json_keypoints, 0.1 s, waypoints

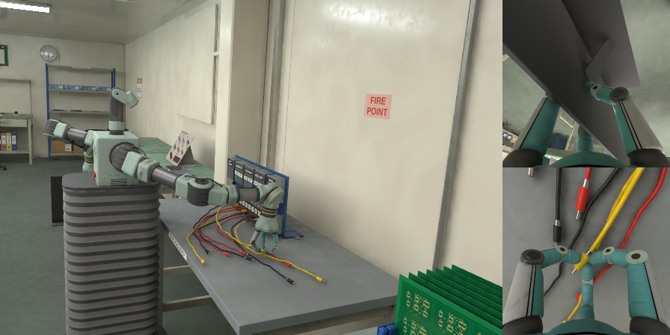R 522 -535 27, -11 0 -99, 98 16 -11, 12, tips 0 -17 132, 12 8 132, -8 7 131. L -64 677 51, -2 25 -97, 3 -97 -25, 0, tips 0 7 146, 5 -6 146, -4 -6 145. Base. Camera -171 -1944 650, 40 90 -18, 92 -39 6
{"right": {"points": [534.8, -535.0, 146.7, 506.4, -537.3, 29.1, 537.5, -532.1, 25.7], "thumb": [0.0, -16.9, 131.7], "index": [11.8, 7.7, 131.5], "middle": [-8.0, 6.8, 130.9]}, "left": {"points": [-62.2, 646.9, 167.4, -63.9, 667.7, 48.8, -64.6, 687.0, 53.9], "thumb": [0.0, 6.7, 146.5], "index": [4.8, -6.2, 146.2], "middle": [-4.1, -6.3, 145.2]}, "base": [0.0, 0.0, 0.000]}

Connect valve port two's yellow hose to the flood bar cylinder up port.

{"right": {"points": [587.2, -517.4, 157.4, 573.7, -520.2, 37.7, 593.6, -515.3, 37.1], "thumb": [0.0, -13.6, 130.1], "index": [8.3, 5.0, 129.0], "middle": [-5.8, 3.6, 128.4]}, "left": {"points": [-62.5, 646.9, 171.3, -62.7, 640.1, 45.4, -65.6, 715.0, 65.3], "thumb": [0.0, -30.7, 114.1], "index": [-34.7, 19.9, 97.2], "middle": [33.9, 19.7, 99.1]}, "base": [-0.1, 0.6, 0.000]}
